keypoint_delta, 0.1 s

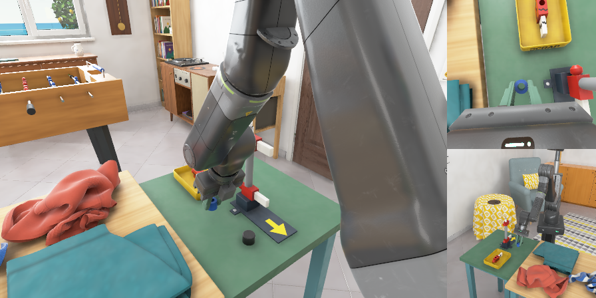R -32 430 557, -22 92 33, 84 0 55, 25. Base. Camera 493, 0 44 90, 100 1 0

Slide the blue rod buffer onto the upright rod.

R507438505525499517485499488 B500500500
